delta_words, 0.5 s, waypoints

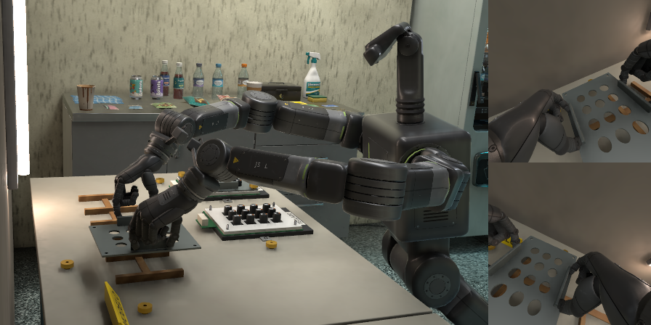R -210 475 1323, 11 95 -28, -93 0 -37, 35, tips 14 12 125, 15 81 126, 6 44 74, -10 40 66, -22 40 59. L -151 477 1177, -11 95 28, 93 0 38, 35, tips 14 -12 124, 15 -81 125, 6 -43 74, -10 -40 66, -21 -39 59. Base. Camera 568, 2 25 97, 100 -6 0

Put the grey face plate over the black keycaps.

R right 42 up 1 away 46 tipaway 0 open 1t507500500i502500500m500500499r500500499l500500500 L right 37 up 2 away 54 tipaway 1t507500500i500499500m500500500r500500499l501499500 B500500500
